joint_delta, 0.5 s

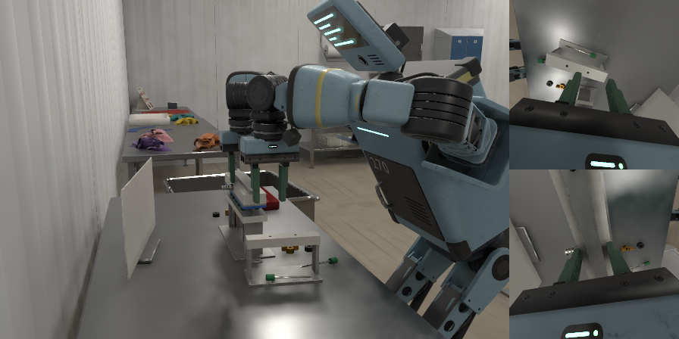R joints 137 11 -99 82 -72 88 -21, 524 -13 177, 0 -1 -100, -100 0 0, 44. L joints 141 45 -101 98 -74 92 -38, 523 243 197, 1 0 -100, 100 1 1, 44. Torso joints 381. Base. Camera 756 1099 449, -22 -95 -22, -97 23 -1

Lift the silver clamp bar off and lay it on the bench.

R502502501506499500499457 L500500500500500500500528 B500500500
